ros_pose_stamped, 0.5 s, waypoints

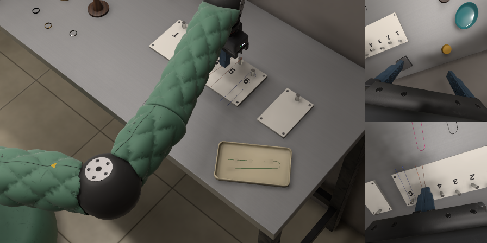R 876 -119 877, 0 0 -100, -50 87 0, 0. L 846 187 1006, 0 0 -100, 0 100 0, 110. Camera 616 -1020 2054, 8 54 -84, 97 -25 -6
right_pose: {position: {x: 0.8756, y: -0.1191, z: 0.8766}, orientation: {x: -0.259, y: 0.966, z: 0.000, w: 0.000}}
right_gripper: {position: 0.0000}
left_pose: {position: {x: 0.8458, y: 0.1867, z: 1.0061}, orientation: {x: 0.000, y: -1.000, z: -0.001, w: 0.001}}
left_gripper: {position: 0.1100}

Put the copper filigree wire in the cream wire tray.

right_pose: {position: {x: 0.8761, y: -0.1194, z: 0.9014}, orientation: {x: -0.259, y: 0.966, z: -0.001, w: 0.000}}
right_gripper: {position: 0.0030}
left_pose: {position: {x: 0.8460, y: 0.1867, z: 1.0060}, orientation: {x: 0.000, y: -1.000, z: -0.001, w: 0.000}}
